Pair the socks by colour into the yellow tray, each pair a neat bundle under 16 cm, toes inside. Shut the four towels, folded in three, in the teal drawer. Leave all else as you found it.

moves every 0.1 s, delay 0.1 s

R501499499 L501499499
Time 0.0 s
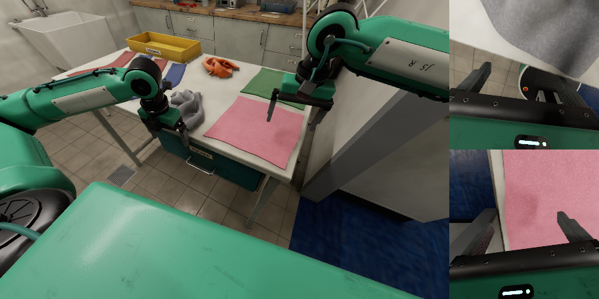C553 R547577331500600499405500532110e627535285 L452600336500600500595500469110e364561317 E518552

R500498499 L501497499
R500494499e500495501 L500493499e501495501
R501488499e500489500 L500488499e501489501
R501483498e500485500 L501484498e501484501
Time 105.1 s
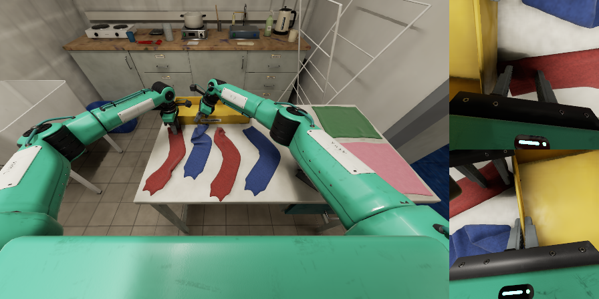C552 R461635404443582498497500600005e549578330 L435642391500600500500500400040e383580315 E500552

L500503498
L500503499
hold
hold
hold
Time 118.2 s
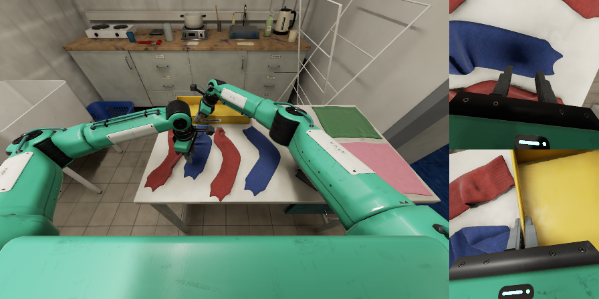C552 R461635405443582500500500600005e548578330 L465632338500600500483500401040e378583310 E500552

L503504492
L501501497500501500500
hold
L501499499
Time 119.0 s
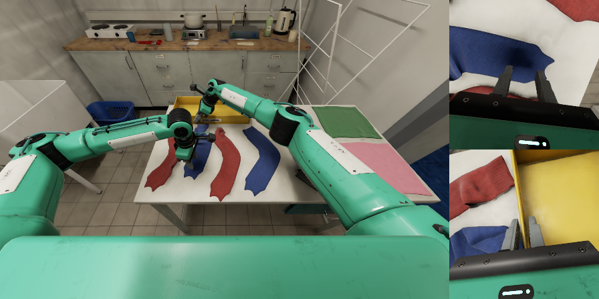C552 R461635405443582501500499600024e549578331 L465634336500600500483500402040e377584310 E500552

R513497498500500500500
R523497499
R529498499
R533499499
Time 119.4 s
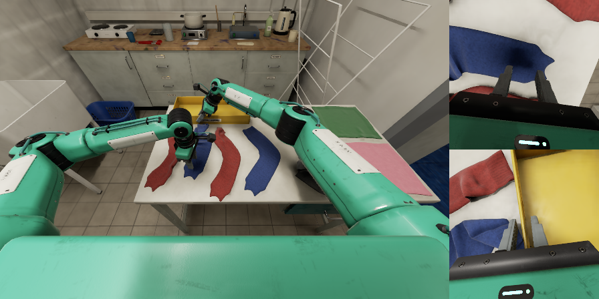C552 R469634405443582501500499600024e559578331 L465634336500600500483500402040e378584310 E500552

R532498499
R532498499
R531498499
R525499499
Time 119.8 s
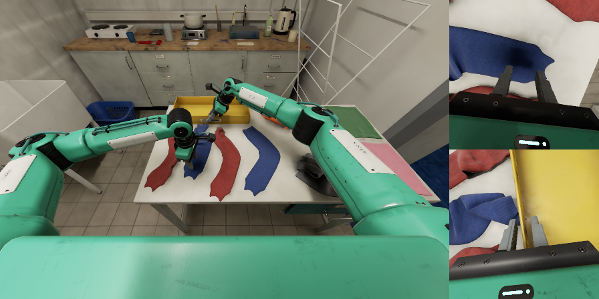C552 R482634405443582501500499600024e572579331 L465634336500600500483500402040e377584310 E500552

R518499498
R509499498
R503498499
hold
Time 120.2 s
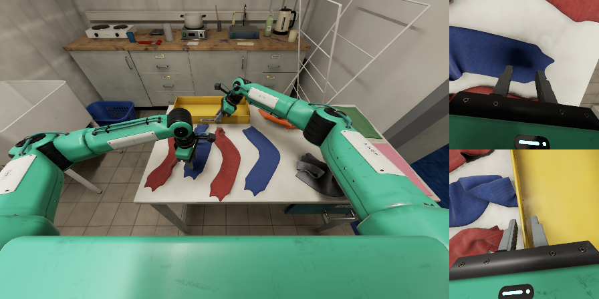C552 R489634405443582501500499600024e576579330 L465634336500600500483500402040e377584310 E500552

hold
R501499499
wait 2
R500499499
hold
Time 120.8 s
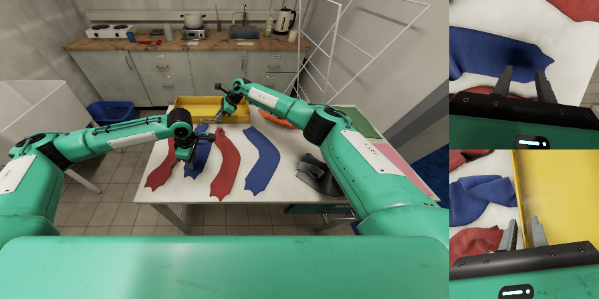C552 R489634405443582501500499600024e576579330 L465634336500600500483500402040e377584310 E500552

hold
hold
R501499499500500500476
hold
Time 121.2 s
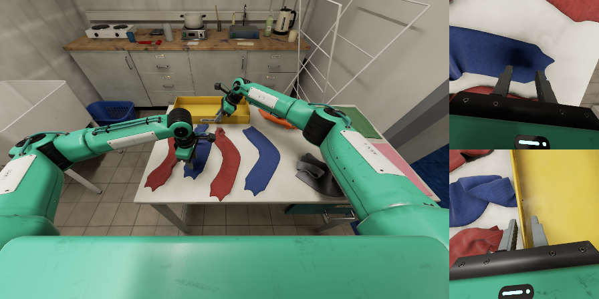C552 R489634405443582500500500600012e575579330 L465634336500600500483500402040e377584310 E500552

hold
hold
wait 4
R500498498
hold
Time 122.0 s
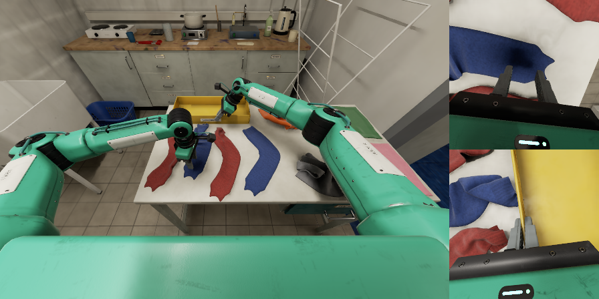C552 R489634405443582500500500600005e575579330 L465634336500600500483500402040e377584310 E500552

hold
hold
L500502499
L500505499e499499500
L500507498500501500500
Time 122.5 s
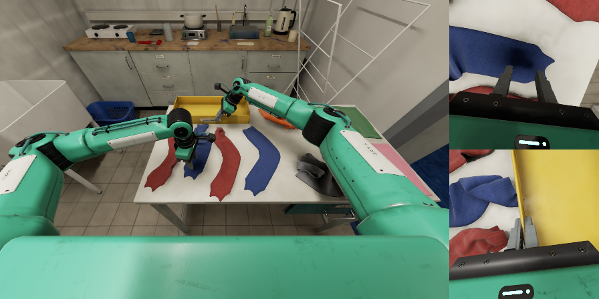C552 R488634405443582500500500600005e575579330 L465635336500600500483500402040e377584310 E500552

L500509498
L500510498500501500500
L500510498501502500500
L500508498
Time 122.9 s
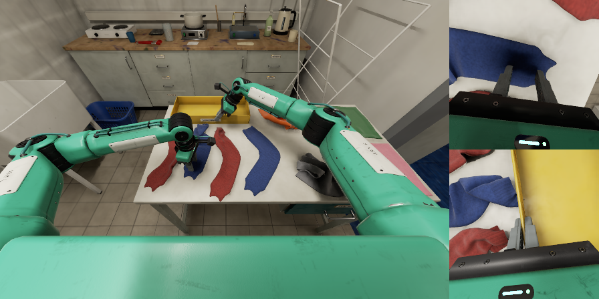C552 R489634405443582500500500600005e575579330 L465639335500600500481500402040e377586309 E500552

L500505498
L500502498
hold
hold
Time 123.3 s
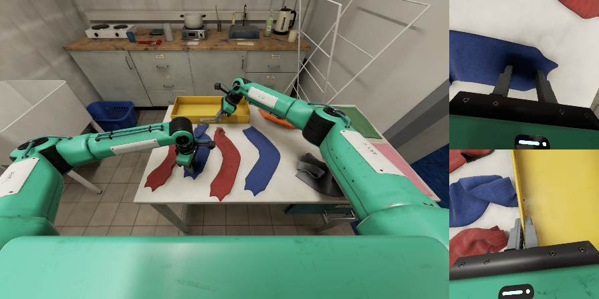C552 R489634405443582500500500600005e575579330 L464641335500600500480501402040e376586308 E500552

hold
L501500499
L501501499
L500502499
L500502499
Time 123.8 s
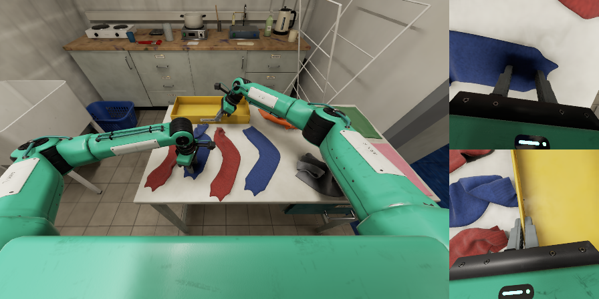C552 R488634405443582500500500600005e575579330 L464642335500600501480501402040e376587308 E500552

L501503499
hold
L500503499
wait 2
L500502499500500500490
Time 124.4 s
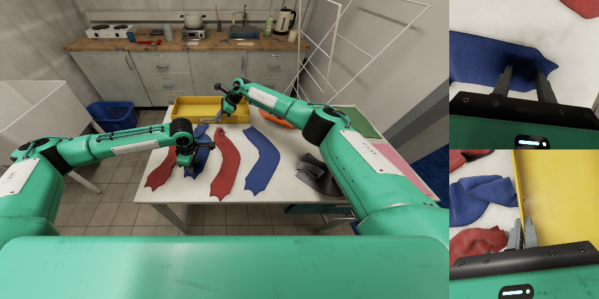C552 R488634405443582500500500600005e575579331 L465642335500600501480501402040e376587308 E500552

L500502499500500500490
L500502499500500500490
L500502499500500500490
L500502499500500500490
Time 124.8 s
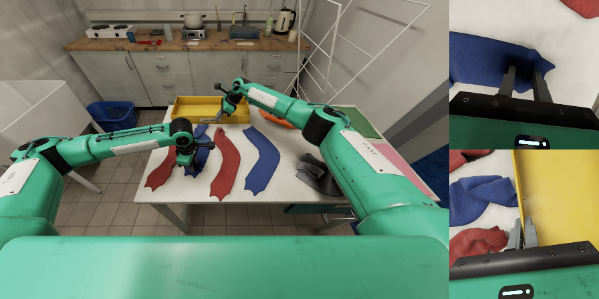C552 R488634405443582500500500600005e575579330 L464642335500600501480501402020e376587308 E500552

L500502498499500500490
L500502498499500501490
L500502499500500501495
L501502499500500500495
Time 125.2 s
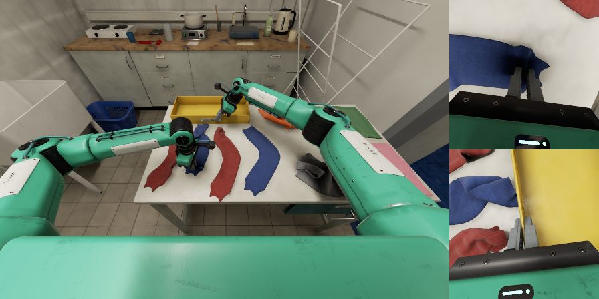C552 R488634405443582500500500600005e575579330 L464642335500600500480500402004e377587308 E500552

hold
hold
hold
L500502498500500500490
hold
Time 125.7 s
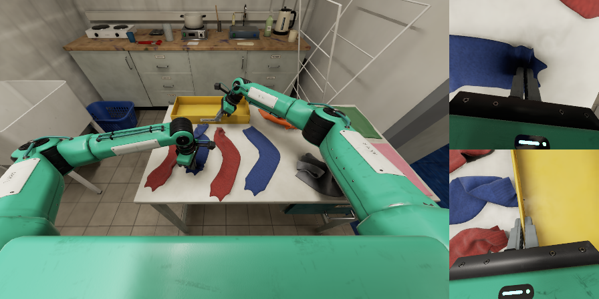C552 R488634405443582500500500600005e575579330 L464642335500600500480500402004e376587308 E500552

hold
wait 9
L500497497
L500492494
L500487490
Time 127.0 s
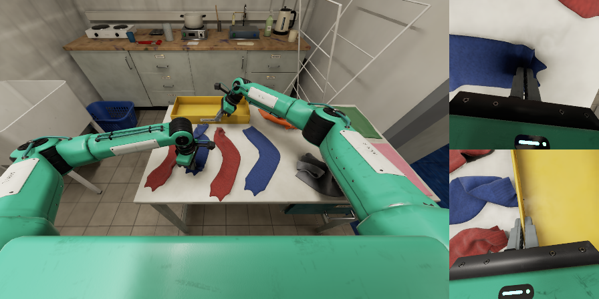C552 R488634405443582500500500600005e575579330 L464641334500600500480500402004e376586308 E500552

L500483486
L499485482
L498488479
L499490477
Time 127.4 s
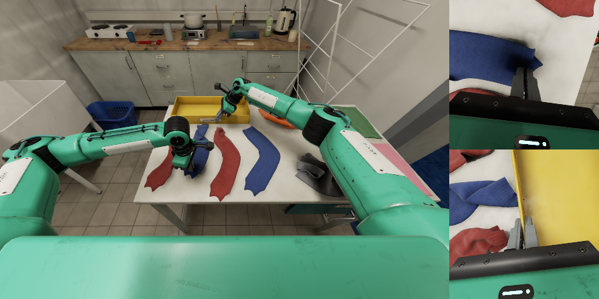C552 R489634405443582500500500600005e575579330 L464634327500600500480501402004e374584307 E500552

L499492477
L499494480
L499495486
L500497492
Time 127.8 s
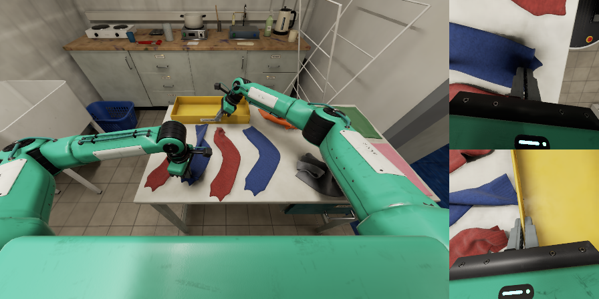C552 R488634405443582500500500600005e575579330 L463632319500600500480500402004e372584306 E500552

hold
L501499499
hold
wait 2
L501499497
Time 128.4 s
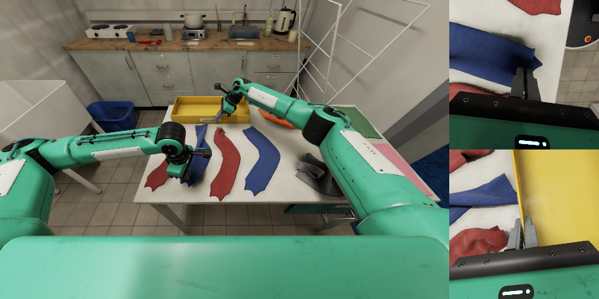C552 R488634405443582500500500600005e575579330 L463632318500600500480500402004e372584306 E500552

L501498495
L501497494
L501497494
L501497493
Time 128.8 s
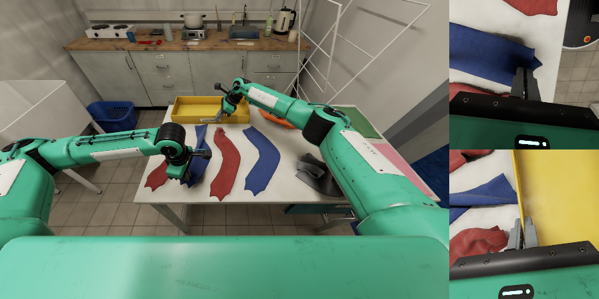C552 R489634405443582500500500600005e575579330 L463631316501600500480500402004e372584306 E500552

L500497493
L500498494
L501498494
L501497493
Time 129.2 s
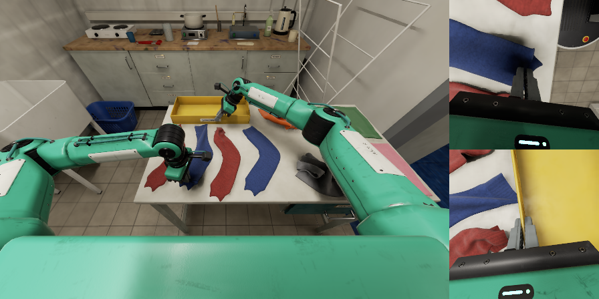C552 R489634405443582500500500600005e575579330 L463630314501600500480500402004e372584306 E500552

L501497493
L500497494
L500498494
L501498493
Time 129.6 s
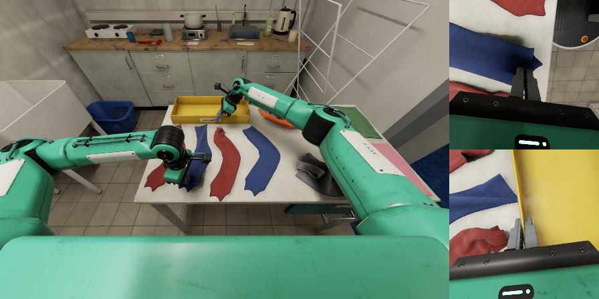C552 R488634405443582500500501600005e575579330 L463629312501600500480500402004e372584305 E500552

L501497493
L501497493
L501498494
L501498495
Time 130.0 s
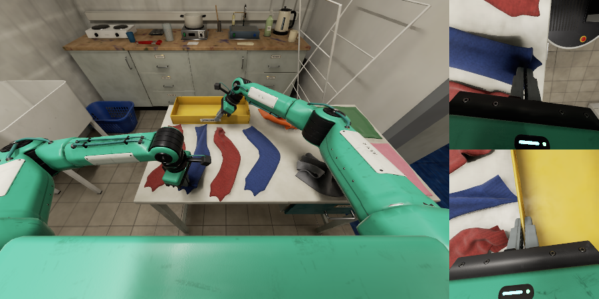C552 R488634405443582499500501600005e575579330 L463629310501600500480500402004e372584306 E500552

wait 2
R501498500
hold
L500501500
L500504504500502501500
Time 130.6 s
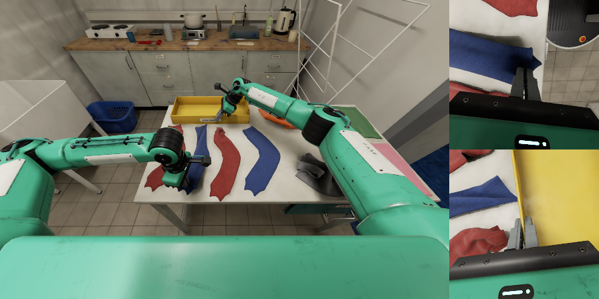C552 R488634405443582499500501600005e575579330 L463629309501600500480500402004e372584305 E500552

L500508509500503501500
L501511513499504500500
L500512514499504500500
L500511514500505500500
